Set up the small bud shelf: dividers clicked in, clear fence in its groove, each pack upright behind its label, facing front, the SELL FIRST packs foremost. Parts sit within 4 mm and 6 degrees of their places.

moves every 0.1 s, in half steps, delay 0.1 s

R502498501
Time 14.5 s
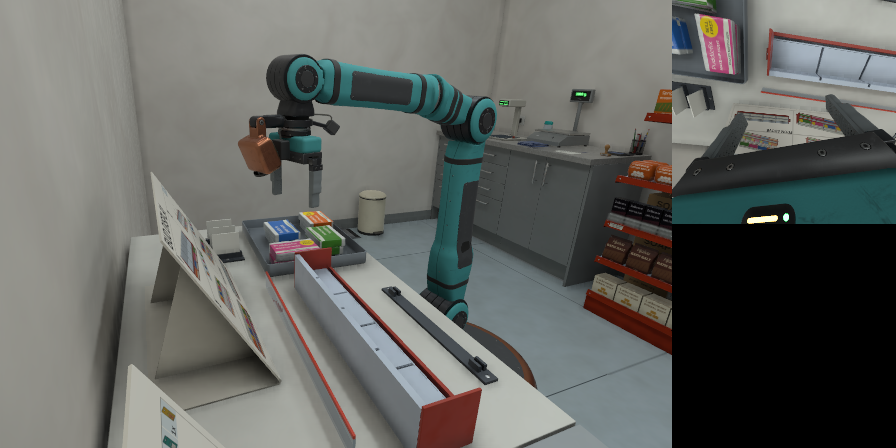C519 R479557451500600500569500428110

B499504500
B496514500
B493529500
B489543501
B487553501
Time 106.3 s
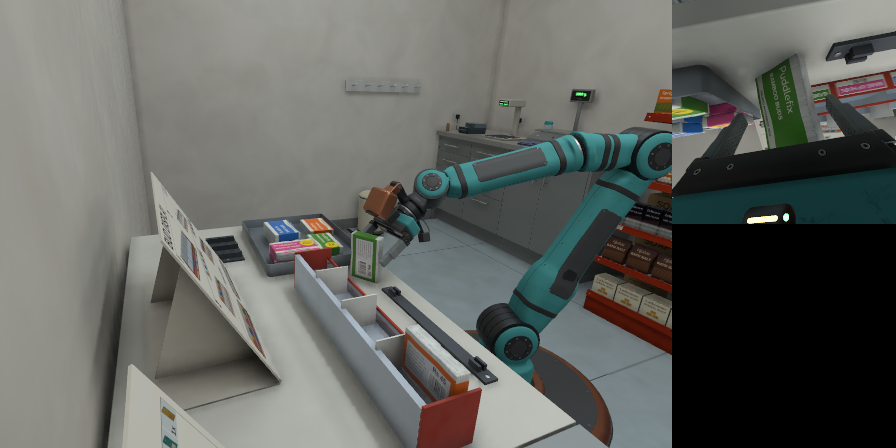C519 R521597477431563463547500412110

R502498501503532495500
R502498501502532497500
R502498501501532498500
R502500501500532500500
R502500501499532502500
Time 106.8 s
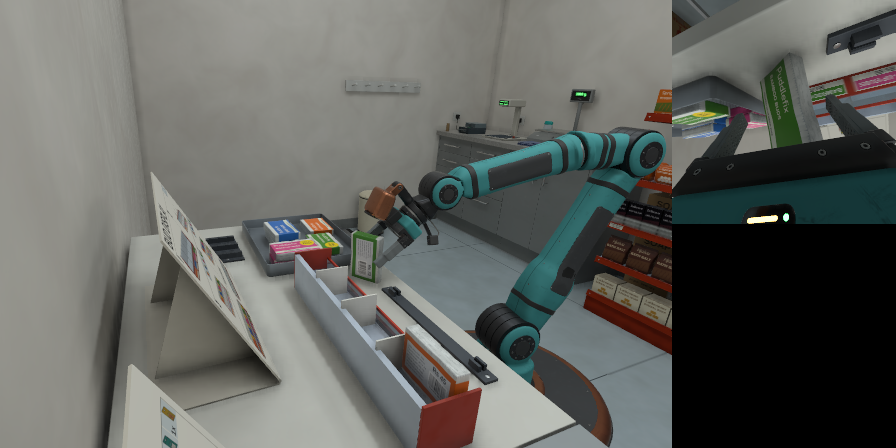C519 R521597477427566482524500403110

R502498501500532504500
R502498501500532507500
R502498501499532509500
R501500498499534513500
R501498498501538517460
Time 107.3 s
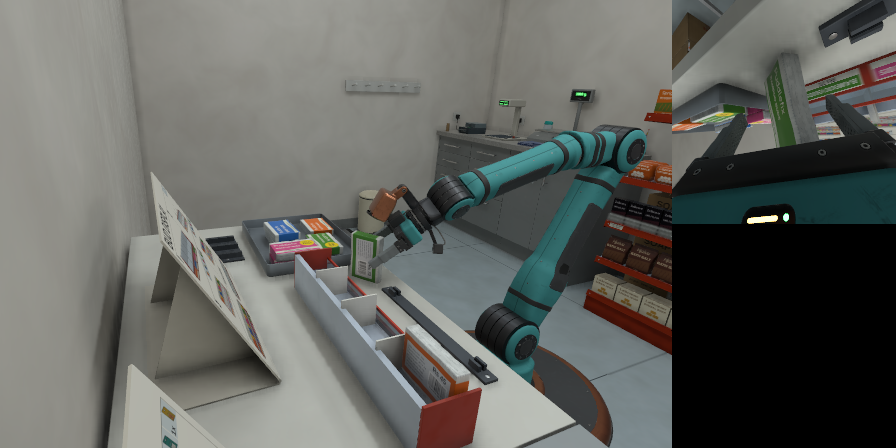C519 R521597477422563501499500400110

R501498498504540521460
R500496500504540524460
R499496497505538526475
R499496497507538527500
R499498497510538527500
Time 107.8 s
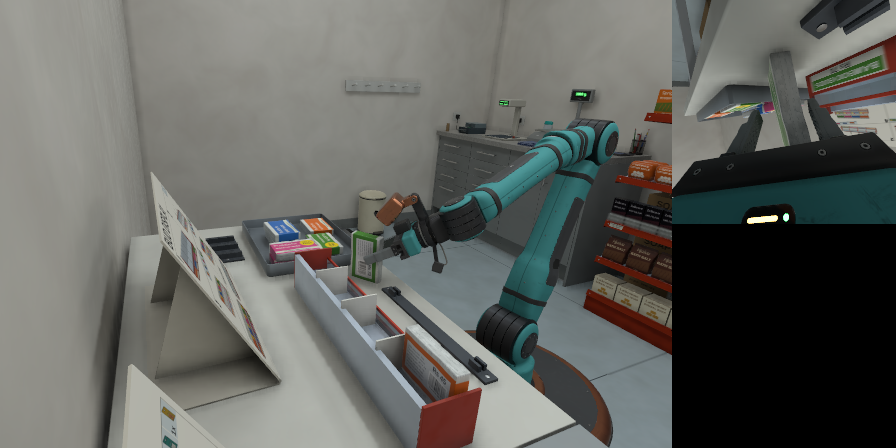C519 R521597476417548527470500405064

R501498498511536525500
R501498498511528521500
R501498498508520514500
R502498501505512508500
hold
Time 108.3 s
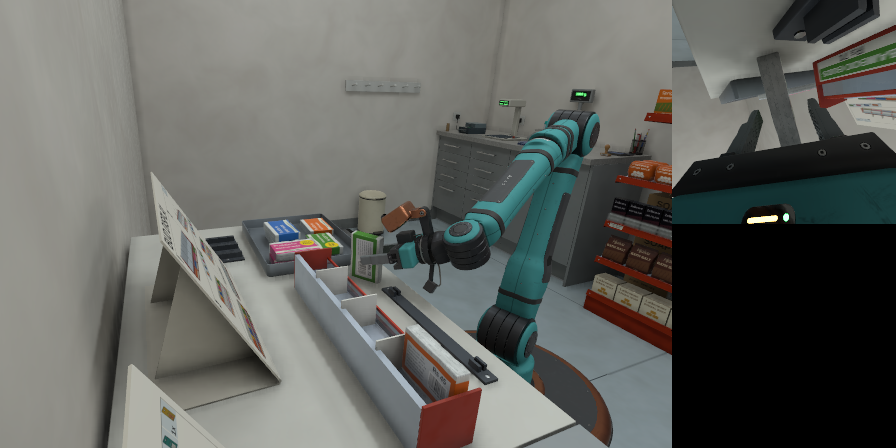C519 R521596475418532548449500414064

hold
hold
hold
R501500498500500500480
R502500497500500500460
R502500497500500500465
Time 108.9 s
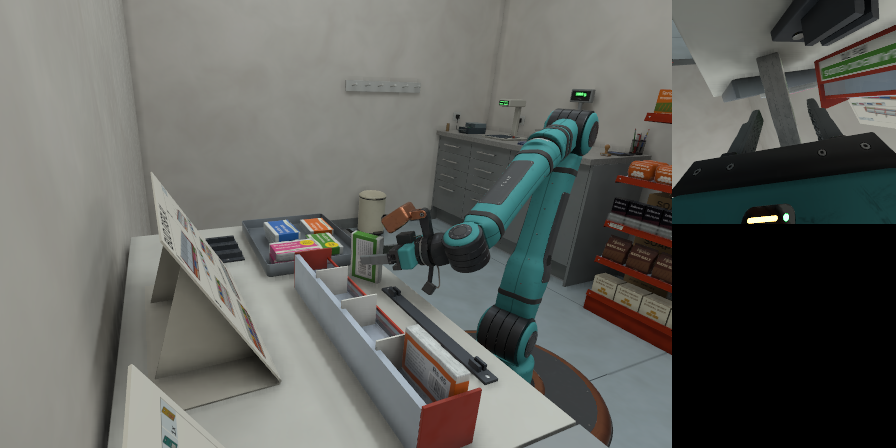C519 R521596476419531549448500415052

hold
hold
hold
R499492502496500495500
R498484503492500486500
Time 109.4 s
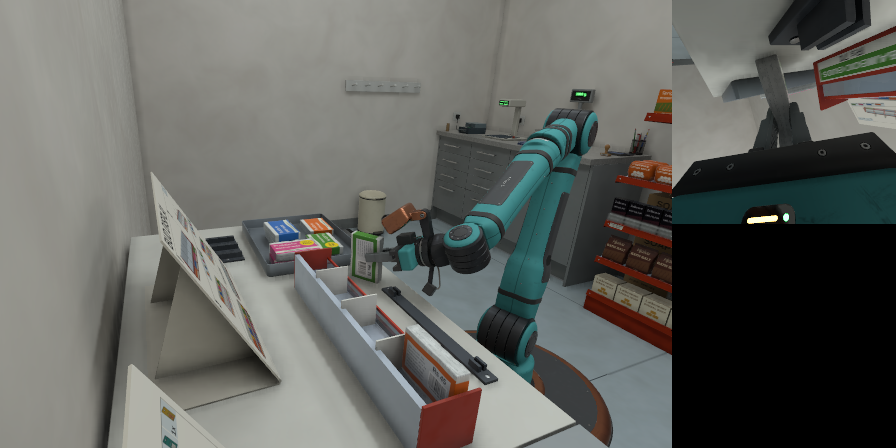C519 R521597475419531549448500415017

R495478504485500475500
R493476508480500467500
R490478508476500462500
R490480508474500461500
R489484507475500460500
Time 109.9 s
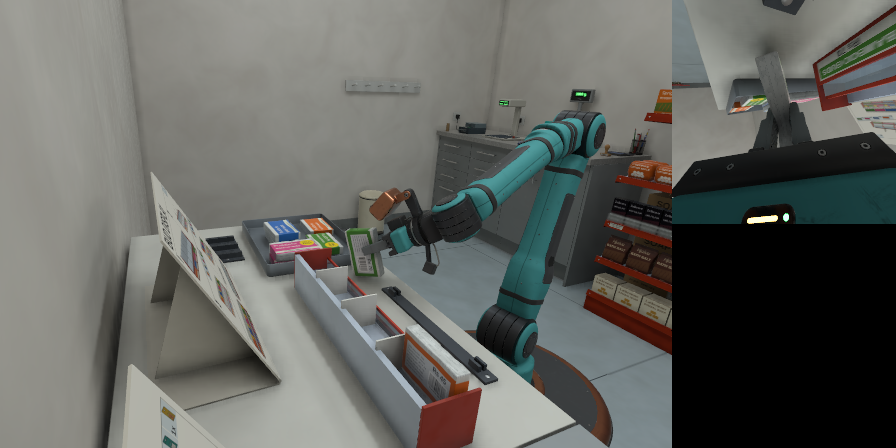C519 R520593476429554544448500415017

R489486507475500460500
R486480503475502460500
R483470497474506461500
R478448487475514464500
R471432478477520465500
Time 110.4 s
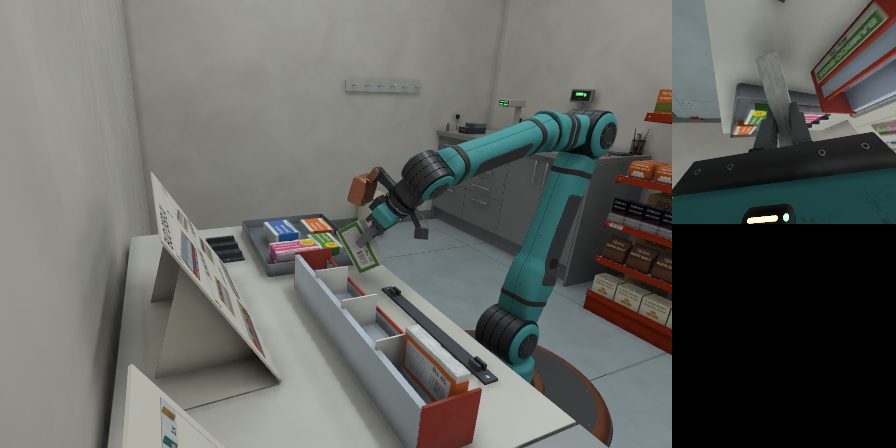C519 R516588477451581531446500416017

R466424470477524468500
R464428467476526469500
R465436465475526471500
R465442465474526470500
R464452462473526472500
